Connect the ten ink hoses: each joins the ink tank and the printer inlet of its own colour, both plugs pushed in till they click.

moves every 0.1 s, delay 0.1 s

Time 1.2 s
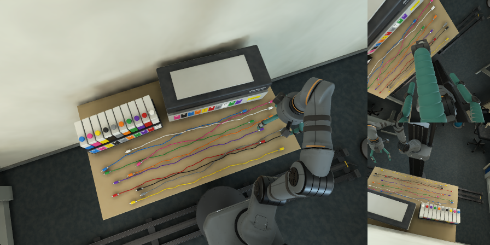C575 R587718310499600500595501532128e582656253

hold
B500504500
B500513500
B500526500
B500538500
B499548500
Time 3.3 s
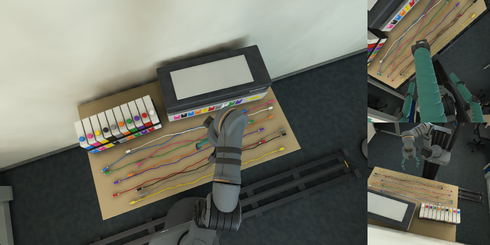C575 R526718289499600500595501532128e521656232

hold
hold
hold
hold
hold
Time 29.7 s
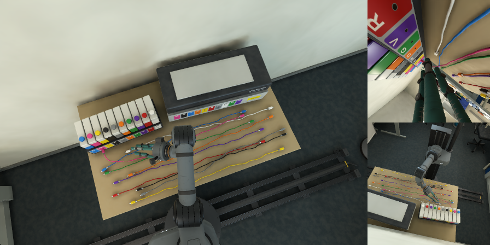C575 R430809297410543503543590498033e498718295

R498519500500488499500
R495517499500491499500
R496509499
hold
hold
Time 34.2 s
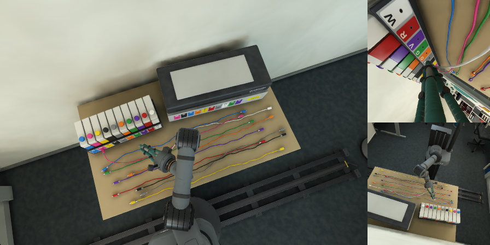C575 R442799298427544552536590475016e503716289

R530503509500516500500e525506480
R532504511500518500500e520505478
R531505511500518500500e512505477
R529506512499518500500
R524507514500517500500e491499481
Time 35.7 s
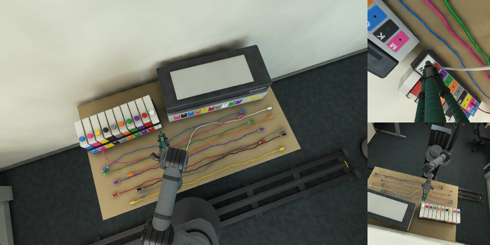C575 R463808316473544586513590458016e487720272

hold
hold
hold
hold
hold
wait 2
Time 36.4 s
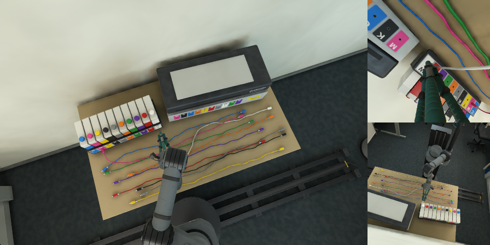C575 R463808316473544586513590458016e487720272

hold
R496502509
R493503516499499500500
R494502515
R497500509
R498500507
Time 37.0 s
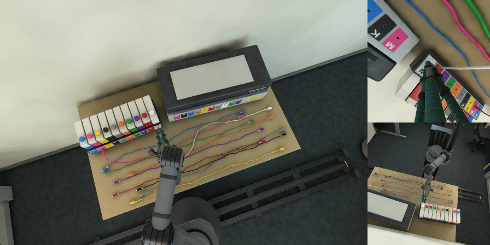C575 R460809321473545585513589457015e484719274

R497500509
R496500513
R496500516
R496500515
hold
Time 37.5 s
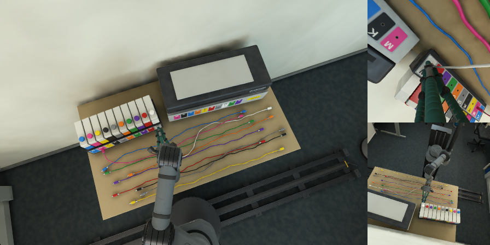C575 R459809323473546584513589456015e482717275

R499500507
R500500504
R500500501
R501500499
R501499498
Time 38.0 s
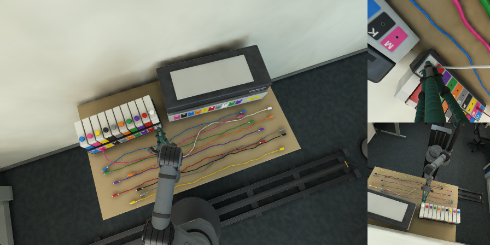C575 R460809323472544585513590458015e482719274

hold
hold
hold
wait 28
R500500500
hold
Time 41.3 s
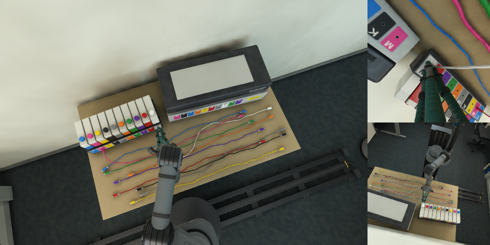C575 R459809323473544585513590458015e482719274

hold
hold
hold
R500500500500500500511
hold
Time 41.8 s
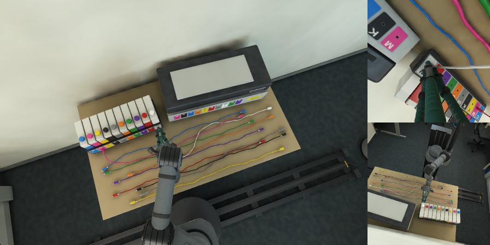C575 R460809323473544585513590458019e482719274

hold
hold
R501494493500498500500
R504485483500495500500
R503481474500491500500
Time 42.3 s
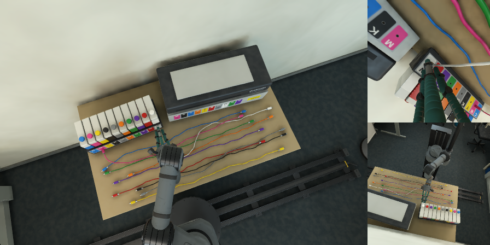C575 R460806319470545584515589458027e486716274

R495481469500486500500
R485485470501482500500
R478492474501481501500
R473498477500481501500
R471502479500481500500e501493481
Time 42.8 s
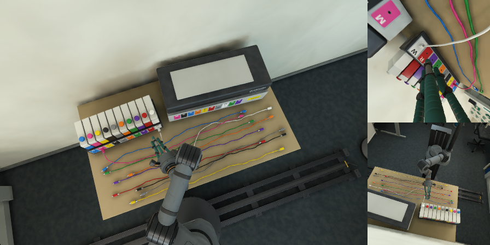C575 R452800304446544572527590465027e501714275

R470503479500481500500
R470503477500481500500
R472504481499482500500
R472505482499482500500
R471504480500482500500
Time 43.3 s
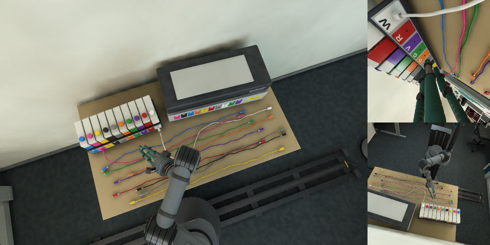C575 R434802292423544547538590477027e498713273

R470503478500481500500
R472503480500482500500
R473504481499482500500
R472504480499482500500
R472503480500482500500
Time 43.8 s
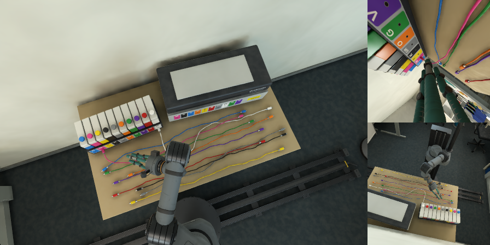C575 R420804282413544521543590490027e487714278

R472503480500483500500
R473504481500483500500
R475506481500483500500
R477508483500483500500
R480511486500484500500
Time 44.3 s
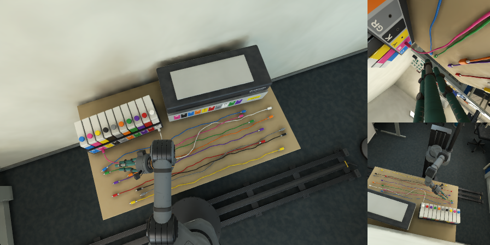C575 R406807271411544491544590504027e472716280

R482515488500485500500
R486516491500486500500
R490515494500489500500
R494511497501493500500
R497506499
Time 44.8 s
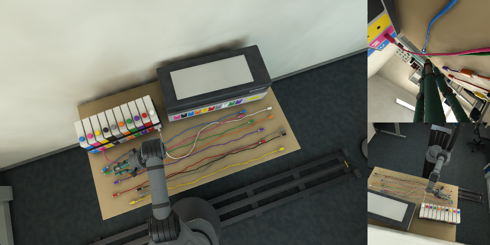C575 R399815267415543470541590514027e464724282

hold
hold
hold
R490500500500501500500
R481502500500502500500
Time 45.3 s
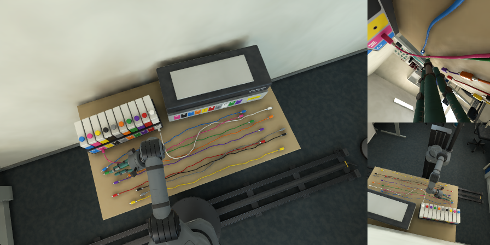C575 R396815267415543471541590514027e462724281

R478505497500502500500
R481508497
R488511498500501500500
R494512499
R497509500
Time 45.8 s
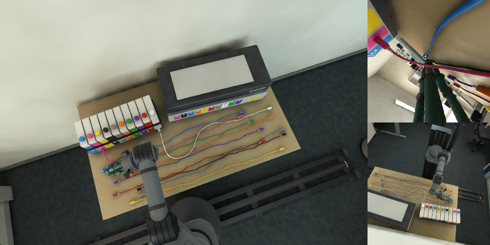C575 R388820266414543472541590513027e455729279

R499505500500500500473
R500502500
hold
R501502499
hold
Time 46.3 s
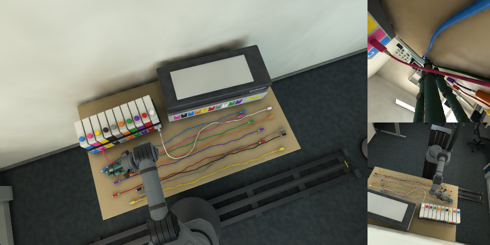C575 R388821265414543472541590513024e455730279

R500502500
hold
hold
hold
hold
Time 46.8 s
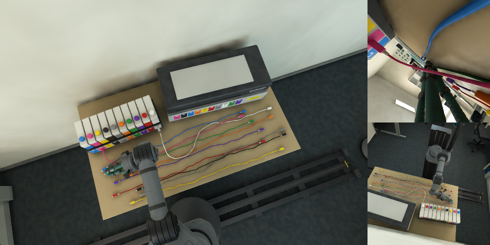C575 R388821265414543472541590513016e455730279

hold
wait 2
R500498500
R502485501
R503470501500501500500
R502457502500504500500
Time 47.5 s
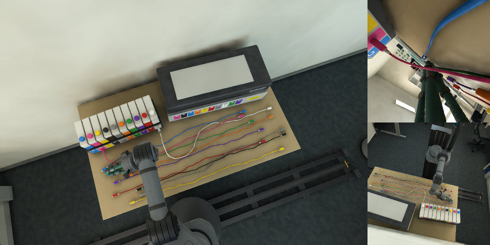C575 R389814266414544473542590513015e455723279

R501452503500508500500
R502461508500512501500e507462484
R504474512499516501500
R509486515499518501500
R515495518500518501500
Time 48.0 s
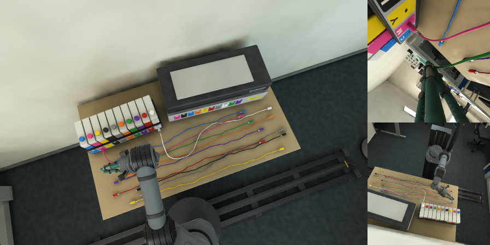C575 R391797270411544493544590504015e459705272

R521500518500518501500
R524502516500518500500
R526503515500519500500
R528504513500519500500
R529504513500518500500
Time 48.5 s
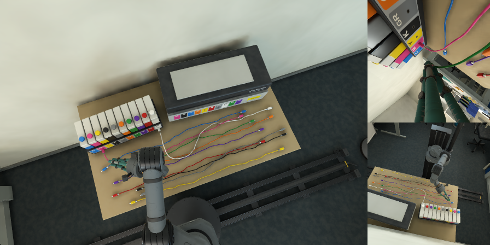C575 R405798279414544527542590487015e469707271

R529503514500518500500
R529504513500518500500
R529504513500519500500e512509488
R529504513500519500500e509506481
R529504512500519500500
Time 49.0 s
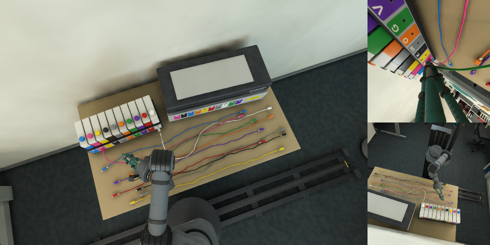C575 R421800287429544555535590473015e477712266

R528504514500518500500
R525506515500518500500
R520508516500518500500
R515508517500517500500
R508509519500516499500
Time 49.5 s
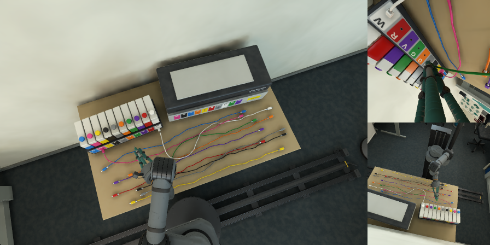C575 R434803295450544575524590463015e473715261

R503511520500515499500
R497511520501513500500
R495510517500511500500
R495506510
R497502503500502500500
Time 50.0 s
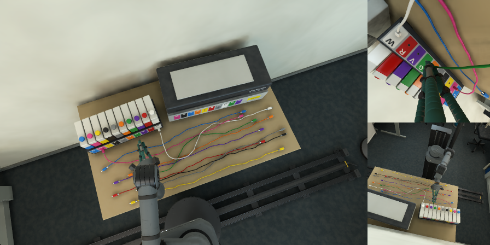C575 R434808304466544584516590459015e457718255

R499500500e497499493
Re499498494
hold
Re500498495
hold
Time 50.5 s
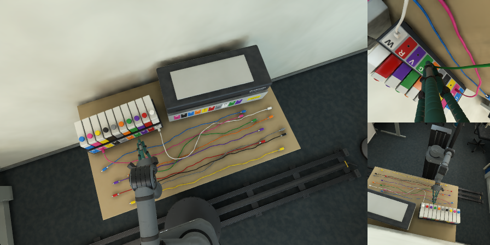C575 R434808304467543584515590459015e456718255

hold
hold
hold
hold
hold
R497502508
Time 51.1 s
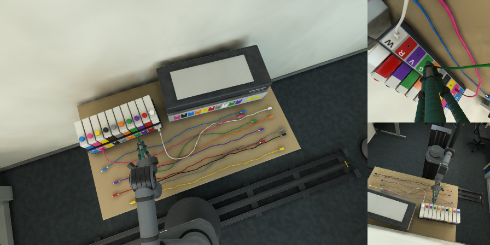C575 R433808304467543584516590460015e456718254

R494503515501501500500
R495502513
R496500508
R498499507
R497499510
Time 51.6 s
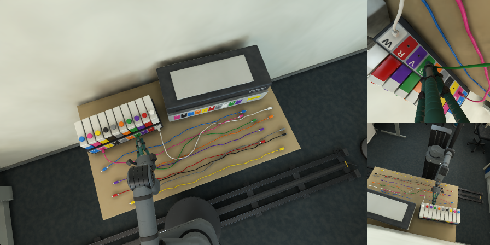C575 R431809309468543584515590460015e454719255

R496499513
R496499516
R496500515
hold
R498500507
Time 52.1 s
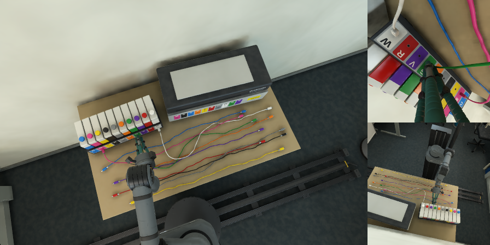C575 R431809311468544584516590458015e453718256

R499500503
R500500501
R500500499
R501500498
hold
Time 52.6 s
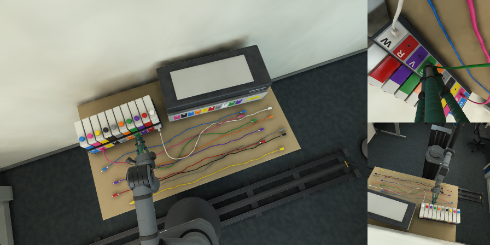C575 R431809311468543585515590460015e454719256

hold
hold
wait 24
R500499498499500500512
hold
hold
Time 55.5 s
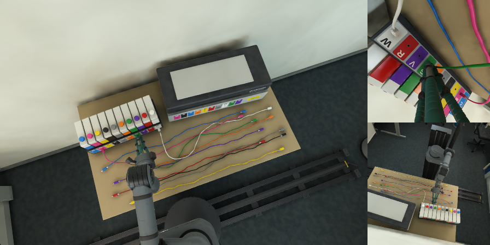C575 R431809310468543584515590460020e454718256

hold
R501500500
R503493491500497500500
R505483480500493500500
R503479474500488500500
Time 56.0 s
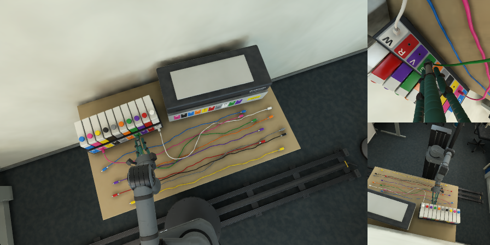C575 R432804304462543582518590461027e458715256

R499481474501483500503e538487516
R493486478501481501500
R489491483500481501500
R486495486500480500500
R485499487500480500500
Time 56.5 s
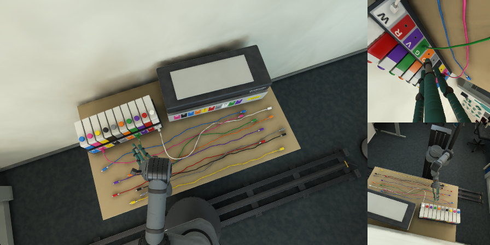C575 R427799294437543565531590469030e475710264

R485500489500480501500
R485500489500480501500
R485500488500480500500
R485500488500481499500
R485500488499481500500
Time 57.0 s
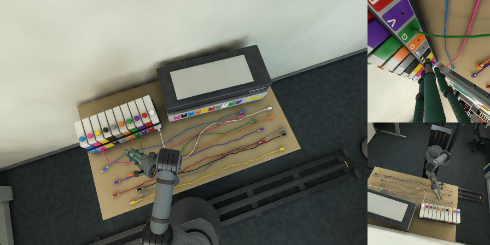C575 R419798288419543539539590482030e482709271

R486500488499481500500
R487501489500481500500
R486500488500481500500
R486500488500481499500
R486500488500481499500
